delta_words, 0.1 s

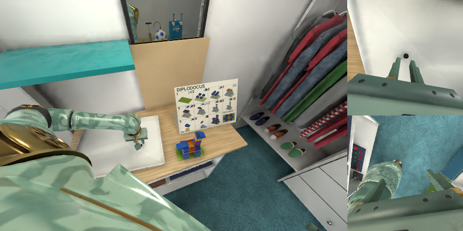R 387 650 -75, 0 100 0, 86 0 -51, 110. L -196 599 347, -3 99 13, -99 -1 -15, 25. Base. Head 31 47. Camera 645, 0 73 68, 100 0 0

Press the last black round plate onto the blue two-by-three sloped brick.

R right 0 L left 1 up 1 away 1 tipnear 6 cw 2 tipright 1 B500500500 E499500
